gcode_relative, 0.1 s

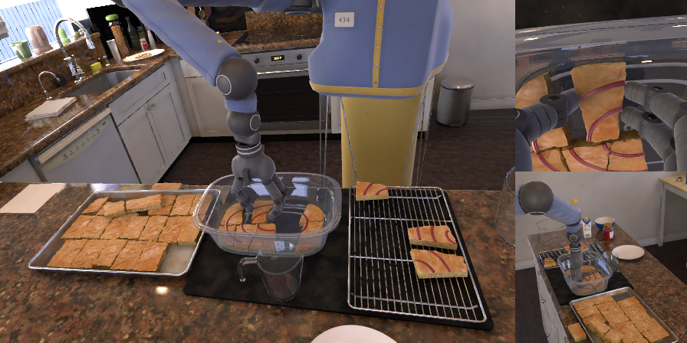R 672 -119 37, -1 1 -100, -18 98 1, 45, tips 0 -34 177, 15 33 178, -15 34 178. Base. Camera 1229 298 615, -67 -49 -55, -50 85 -15

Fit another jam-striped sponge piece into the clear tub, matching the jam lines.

G91 G1 X-0.3 Y-0.1 Z0.8 A-1.7 B-0.4 C0.0 S47.6
M100 (thumb) 0.0 -2.0 0.0
M100 (index) 0.0 2.3 0.4
M100 (middle) 0.0 2.4 0.4
